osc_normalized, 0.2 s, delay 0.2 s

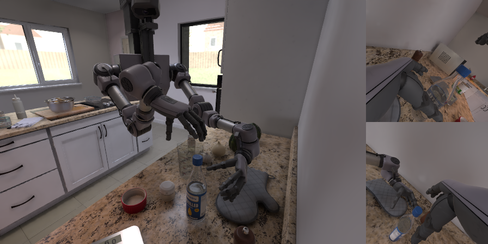R 628 -88 1257, 18 17 -97, 76 60 25, 96, tips 15 -12 123, 26 105 124, 5 106 125, -16 106 122, -40 102 103. L 682 1 1099, -30 -90 -31, -95 32 -1, 96, tips 15 12 123, 26 -105 124, 5 -106 125, -16 -106 122, -40 -102 103. Base. Camera 1023 -336 1467, -81 49 -33, 52 85 0

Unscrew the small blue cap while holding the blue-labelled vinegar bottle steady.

[0.010, 0.014, -0.009, 0.000, 0.000, 0.000, -1.00, 0.000, 0.000, 0.000, 0.000, 0.000, 0.000, 0.000, 0.000, 0.000, 0.000, 0.000, 0.000, 0.000, 0.000, 0.000, -0.004, -0.011, -0.012, -0.004, 0.016, -0.008, -1.00, 0.000, 0.000, 0.000, 0.000, 0.000, 0.000, 0.000, 0.000, 0.000, 0.000, 0.000, 0.000, 0.000, 0.000, 0.000, 0.000, 0.000, 0.000]
